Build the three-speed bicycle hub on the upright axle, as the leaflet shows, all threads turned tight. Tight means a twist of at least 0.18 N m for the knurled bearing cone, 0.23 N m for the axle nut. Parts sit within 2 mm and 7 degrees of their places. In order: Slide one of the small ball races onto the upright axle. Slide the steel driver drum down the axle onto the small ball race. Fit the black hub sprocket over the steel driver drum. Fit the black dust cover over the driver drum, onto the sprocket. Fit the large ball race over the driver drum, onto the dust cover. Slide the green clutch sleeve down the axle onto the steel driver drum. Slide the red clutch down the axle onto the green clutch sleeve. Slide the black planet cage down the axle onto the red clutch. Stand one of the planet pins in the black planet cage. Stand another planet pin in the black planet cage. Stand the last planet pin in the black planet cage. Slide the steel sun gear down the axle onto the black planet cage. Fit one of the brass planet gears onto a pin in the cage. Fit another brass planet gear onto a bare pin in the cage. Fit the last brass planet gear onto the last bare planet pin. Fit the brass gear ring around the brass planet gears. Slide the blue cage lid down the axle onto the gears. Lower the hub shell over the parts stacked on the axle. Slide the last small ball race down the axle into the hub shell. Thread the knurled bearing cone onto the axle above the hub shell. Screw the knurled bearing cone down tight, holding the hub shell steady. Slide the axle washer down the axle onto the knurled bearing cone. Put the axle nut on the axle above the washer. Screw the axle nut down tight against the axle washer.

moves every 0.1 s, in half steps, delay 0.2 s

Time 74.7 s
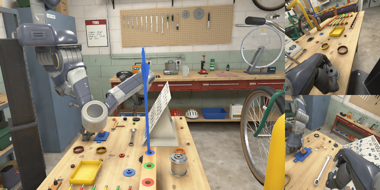C515 R482588499474597500498500600023t516521607i516573608m506544574r490540566l478539560e451566420 L411632511475595478434500576017t517476607i517431608m506456573r490460566l479461560e354578598

Lt501489497i502511496l501500497
Li502511496m500500497r500500497
Lt501489496m500500497r500500497l501499497
Lm500500497r500500497
Lm500500497r500500497l500500498
Lm500500497r500500497l500500498
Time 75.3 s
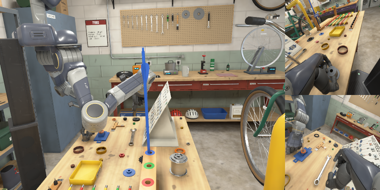C515 R482588499474597500498500600023t516521607i516573608m506544574r490540566l478539560e451566420 L411632511475594478434500576016t517475606i518432608m506456567r490460561l479460555e354578598

hold
L497492501m500500497r500499497l500499498
L497480501
L498462503500496500500t500491497m500499498l500499498
L499448509500492500500t501494498i501507497r499499499e488496504
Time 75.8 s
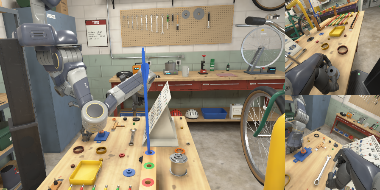C515 R482588499474597500498500600023t516521607i516573608m506544574r490540566l478539560e451566420 L411632511475594479435500576016t517475607i518432608m506456565r490460558l479460553e354578598

L503428514500488500500t500495498l500499499e484496502
L507412519500484500500t501494498r500498499e487496501
L515406525500482500500t500493497i501508496e497502498
L524406528500484500500t500491497i501509496r500498499
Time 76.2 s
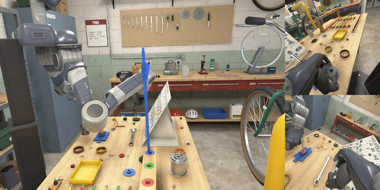C515 R482588499474597500498500600023t516521607i516573608m506544574r490540566l478539560e451566420 L412620513476594477430500572017t517475607i518432608m506455563r490459556l478459551e351577599

L534408528500486500500i501510495
L544414527500488500500t501489496i502511495
L554428527502492501500
L559442523500494500500
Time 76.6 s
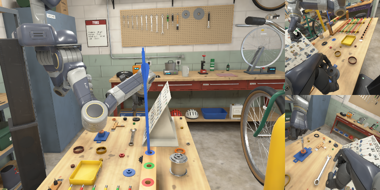C515 R482588499474597500498500600023t516521607i516573608m506544574r490540566l478539560e451566420 L418600519480594474422500562017t517475607i517432608m506455563r490457556l478458551e354579597

L559466516500494500500
L554488510500494500500
L541502504
L526508501
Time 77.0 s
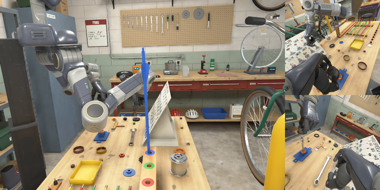C515 R482588499474597500498500600023t516521607i516573608m506544574r490540566l478539560e451566420 L431587524480594474418499558017t517475607i517432608m506455563r490457556l478458551e369577598

L512506501
hold
hold
L497498501
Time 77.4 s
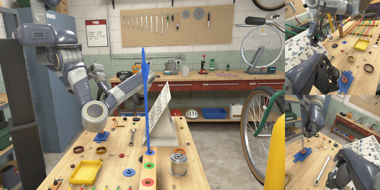C515 R482588499474597500498500600023t516521607i516573608m506544574r490540566l478539560e451566420 L438589524481594473418499557017t517475607i517432608m506455563r490457556l478458551e373576598

hold
L493498496
L487500487498500499500e497500501
L481500478
L479500474497500501500
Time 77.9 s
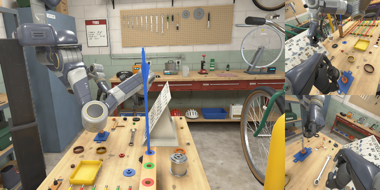C515 R482588499474597500498500600023t516521607i516573608m506544574r490540566l478539560e451566420 L437589524481594473417500556017t517475607i517432608m506455563r490457556l478458551e373576598

L482502476
L487502484498500499500
L491504492
L495506497
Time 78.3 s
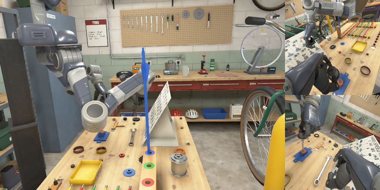C515 R482588499474597500498500600023t516521607i516573608m506544574r490540566l478539560e451566420 L434589518481594471417501556017t517475607i517432608m506455563r490457556l478458551e372577596

L497508501
L499508502
L499506502
L497506501
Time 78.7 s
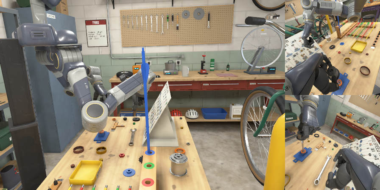C515 R482588499474597500498500600023t516521607i516573608m506544574r490540566l478539560e451566420 L433591518481594471417501556017t517475607i517432608m506455563r490457556l478458551e371578595

L497504501
hold
hold
L497508501
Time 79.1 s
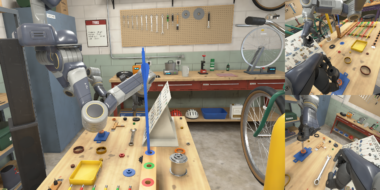C515 R482588499474597500498500600023t516521607i516573608m506544574r490540566l478539560e451566420 L434593518481594471417501556017t517475607i517432608m506455563r490457556l478458551e370579595

L496518499
L496534499
L497548501
L497562501
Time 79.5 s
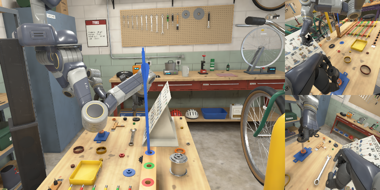C515 R482588499474597500498500600023t516521607i516573608m506544574r490540566l478539560e451566420 L433597518481594471418501557017t517475607i517432608m506455563r490457556l478458551e367580594

L499570502
L499570502e471506493
L497564501e479502495
L497548501e485504497
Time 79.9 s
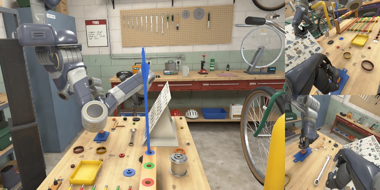C515 R482588499474597500498500600023t516521607i516573608m506544574r490540566l478539560e451566420 L434610517481594471418501557017t517475607i517432608m506455563r490457556l478458551e361583591

L497534501
L497520501
L497512501t500492497i501509496
Lt500497499i500503499
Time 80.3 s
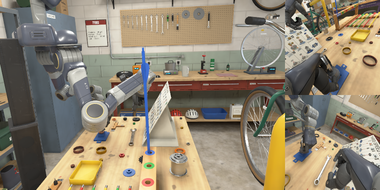C515 R482588499474597500498500600023t516521607i516573608m506544574r490540566l478539560e451566420 L434621518481594471418501557017t517475607i517432608m506455563r490457556l478458551e358584590

Lt500501500i500499500
Lt500502500i500498500
Lt500504500i500497500
Lt499505501i499496500
Lt499506500i499494500m500501505r500502504l500502504
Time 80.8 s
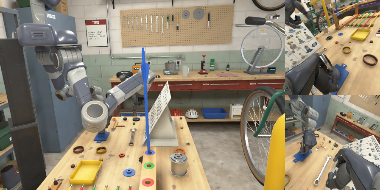C515 R482588499474597500498500600023t516521607i516573608m506544574r490540566l478539560e451566420 L434622518481594471417501556020t517478607i517430608m506455563r490457556l478458551e357584590

Lt499503500m500502507l500501503
Lm500501509r500502507l501502506
Lt500500499m500500506r500500504l500501503
Lm500499504r500500502l500500503
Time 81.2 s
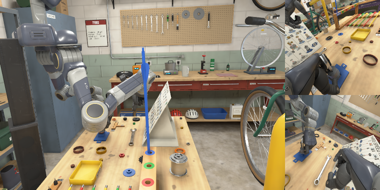C515 R482588499474597500498500600023t516521607i516573608m506544574r490540566l478539560e451566420 L434622518481594471417501556027t516482607i516424608m506457569r490459560l478460554e357584590

Lm500500502r500500502l500500502
Lm500500502r500500502
Lm500500502
Lm500499502r500500502l501500501
R497500501t500497500i500504499 L497498501
R499506494500498500500t499494501i499506500 L499490504m499499502
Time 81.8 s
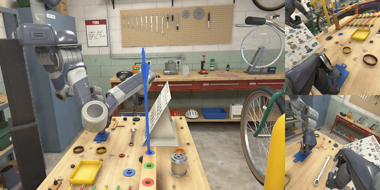C515 R482588499474597500498500600023t516521607i516573608m506544574r490540566l478539560e451566420 L434621518481594471417501556027t517482606i516424608m506457573r490459564l478460558e357584590

R500516483 L505480511r500501501l500501501
R501528469499496502500 L515470525
R505540457501494503500 L519464540m500501499
R509550443501492503500 L509464552500498500500
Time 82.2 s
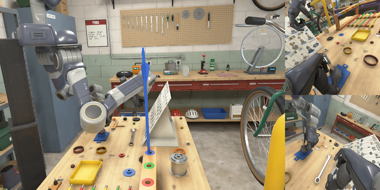C515 R482591497474596499497500600031t516515607i516579608m506544574r490540566l478539560e449567420 L435618520481594471417501556027t517482606i516424608m506456575r490460566l479461559e358583590

R513556431499490502500e477500487 L492464558501496498500
R515554424498490503500e484494484 L476460571503494499500
R519550421499492504500e493492488 L466458583504494498500
R525548423499492502500e504488491 L460460591504494498500
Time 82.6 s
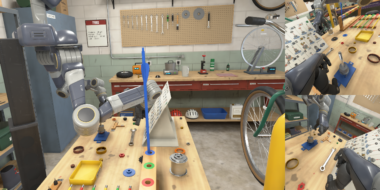C515 R486604481471596497489500599032t515515608i516579608m506544574r490540566l478539560e443568417 L435609534483594472416501554027t517482606i516424608m506457574r490460566l479461560e355579597

R532546425499494502500 L456462593504494498500
R537550431498494503500 L456466593506494499500
R538556436498494503500 L454470592506496499500
R536552447498496503500 L456476583504496501500
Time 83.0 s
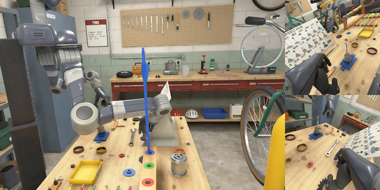C515 R493615464468595496484499599032t515515608i516579608m506544574r490540566l478539560e445566416 L426601554487596474413501549027t517482606i516424608m506457574r490460566l479461560e340573602

R528544459499496502500 L458484573503498499500
R518532473 L467490552503498499500
R511520483 L478496533
R506510492498500499500 L489498517
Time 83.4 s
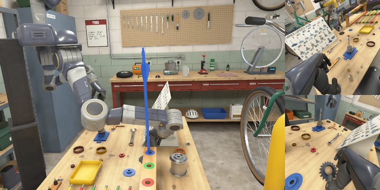C515 R499625455466594494482499598032t515515608i516579608m506544574r490540566l478539560e451564418 L419597569488596476412501548027t517482606i516424608m506457574r490460566l479461560e330569602

hold
hold
hold
R492506504
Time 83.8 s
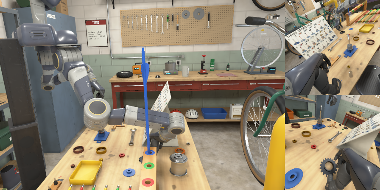C515 R500627454466594494481500598032t515515608i516579608m506544574r490540566l478539560e453564419 L417597572488596477412500547027t517482606i516424608m506457574r490460566l479461560e327568601

R486514510
R482524512e493508503
R481530514
R487528508
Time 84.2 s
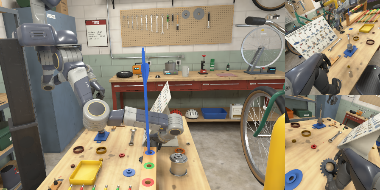C515 R498630455467594494482500598032t515515608i516579608m506544574r490540566l478539560e452565420 L417597572488596477412500547027t517482606i516424608m506457574r490460566l479461560e327567601

R493522503t501503499i501496500
R497514501t501505499i501495500
hold
R500502500t501505500i501495500
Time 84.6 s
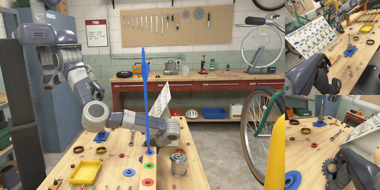C515 R497635456466594494482500598029t516516607i516577608m506544574r490540566l478539560e451567421 L417597572488596477412500547027t517482606i516424608m506457574r490460566l479461560e327567601

Ri500495500
Rt500499500i500499500
Rt499503499i500497498m500500499r500500499l500500499
Rt500507498i501493497m500500497r500500497l501500497
Rt500510498i501491497
Rt500507499i501493498m500500497r500500497l501501497
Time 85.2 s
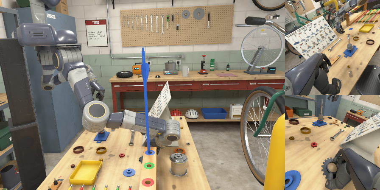C515 R497636457467594494481500598025t517519607i517573608m506544574r490540566l478539560e451567421 L417597572488596477412500547027t517482606i516424608m506457574r490460566l479461560e327567601

R496490499t500508499i501492498m500500497r500500497l501501497
R496478499t500508498m500500497
R494464506500498500500t500505498i501495498m500500497r500500497l500500498
R488450514500494500500t500502499i501497499m500500497r500500497l500500498
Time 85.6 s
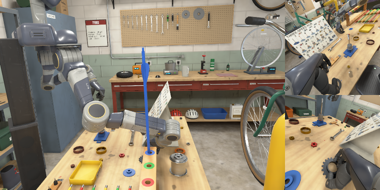C515 R497635457467594493482500598023t516520607i517573607m506544570r490540562l479540556e451567421 L417597572488596477412500547027t517482606i516424608m506457574r490460566l479461560e327567601

R474438531500492500500t500503499m500500497l500500498e490492483
R463432547502488501500t500504499i500495498m500500497r500501498l500501498
R453436562502486501500t500505499i500494498m500500497r500501498
R448446573499486502500t500506499i501493498m500501498l500501499
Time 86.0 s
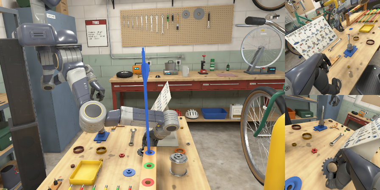C515 R494625460467594492478500598023t516520606i517573608m507544566r490540559l479540553e449566418 L417597572488596477412500547027t517482606i516424608m506457574r490460566l479461560e327567601

R443458580499486502500t500507498i501492498m500501498r499501499l500501499e500508510
R441468583502486501500t500508497i501491497r499501499e505510513
R441470581502488501500e508514517
R439470579500488500500t501510497i502489497r500501499e510514521 Le498494506
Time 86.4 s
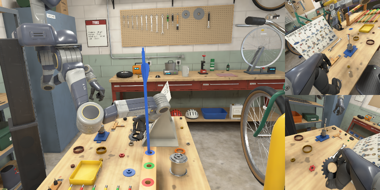C515 R483613476468594488467501594023t516520607i517573607m507544563r490541557l478541552e447567419 L417597572488596477412500547027t517482606i516424608m506457574r490460566l479461560e327567601

R437470578500492500500r500502499e510512524
R436468577502494501500e512512525
R432466575502494501500e515512527
R434464573e520512531
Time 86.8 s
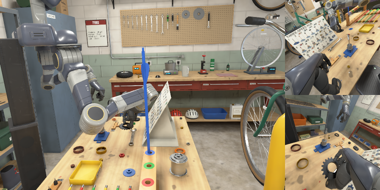C515 R470607493469594485459501591023t517520607i517572608m507545563r490542556l478542551e449570423 L417597572487596477412500547027t517482606i516424608m506457574r490460566l479461560e327567602

R433462571e523510535
R434462566
R438466559
R446470551
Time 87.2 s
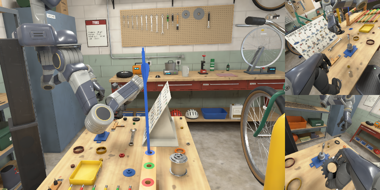C515 R454598512469594484456501590023t517520607i517572608m507545563r490543556l478542551e455573432 L417597572488596477412500547027t517482606i516424608m506457574r490460566l479461560e327567602

R462478535
R477486520
R489492509
hold
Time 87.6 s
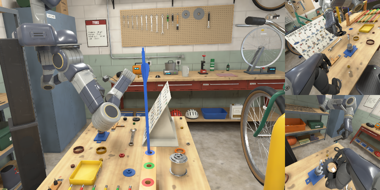C515 R445593521469594485457501590023t517520607i517572608m507545563r490543556l478542551e458574437 L417597572488596477412500547027t517482606i516424608m506457574r490460566l479461560e327567602

hold
hold
hold
R489500495498500499500
R478500490495500497500
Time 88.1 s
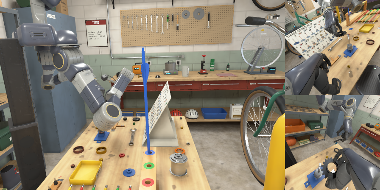C515 R443592523469594485457500590023t517520607i517572608m507545563r490543556l478542551e459574439 L417597572488596477412500547027t517482606i516424608m506457574r490460566l479461560e327567602

R465500484493500493500
R457500478491500492500e498496492
R462504481492500494500
R473510487493500496500
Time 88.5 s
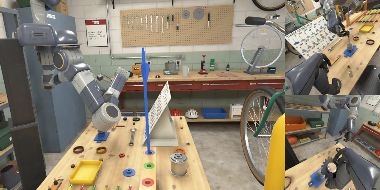C515 R437592520473594480457507590023t517520607i517572608m507545563r490543556l478542551e458574437 L417597572488596477412500547027t517482606i516424608m506457574r490460566l479461560e327567602

R484522492
R495538497
R499558497
R498570496
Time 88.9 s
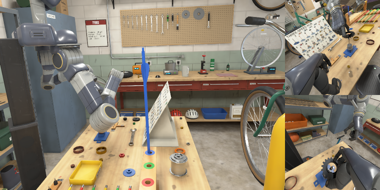C515 R433598518475594477457510590023t517520607i517572608m507545563r490543556l478542551e455575436 L417597572488596477412500547027t517482606i516424608m506457574r490460566l479461560e327567602

R497570498
R499562497
R499544497
R498526499
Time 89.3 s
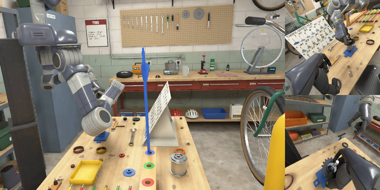C515 R433613518475594477457510590023t517520607i517572608m507545563r490543556l478542551e449577432 L417597572488596477412500547027t517482606i516424608m506457574r490460566l479461560e327567602

R500514500
R500506500
R499502502
R497502501
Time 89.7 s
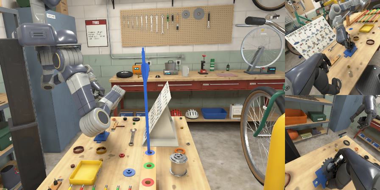C515 R433617518475594477457510590023t517520607i517572608m507545563r490543556l478542551e448577432 L417597572488596477412500547027t517482606i516424608m506457574r490460566l479461560e327567602

R498506499
R499508497
hold
R498500499
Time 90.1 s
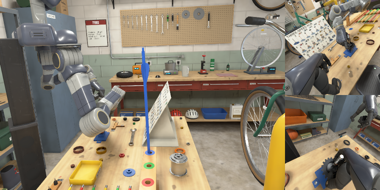C515 R433618518475594477457510590023t517520607i517572608m507545563r490543556l478542551e447577432 L417597572488596477412500547027t517482606i516424608m506457574r490460566l479461560e327567602

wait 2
R498506499
R499516497
R499520497
R498522499
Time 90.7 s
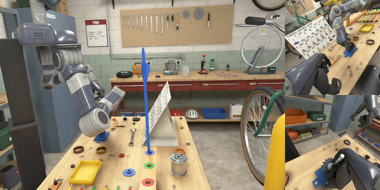C515 R433619518475594477457510590023t517520607i517572608m507545563r490543556l478542551e447577432 L417597572488596477412500547027t517482606i516424608m506457574r490460566l479461560e327567602

R498518499
R498510499t500508497i501492497
Rt499503499i500497499
Rt499499500i500501500
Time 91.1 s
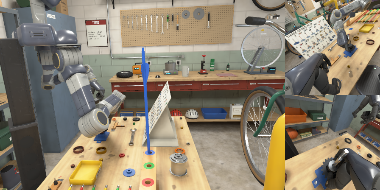C515 R433624518475594478457510590024t517520607i517572608m507545562r490543556l478542551e447577432 L417597572488596477412500547027t517482606i516424608m506457574r490460566l479461560e327567602

Rt499498500i500503500
Rt498497500i500504500
Rt499495501i499505500
R498502496i499505501m500499506r500498503l501498502
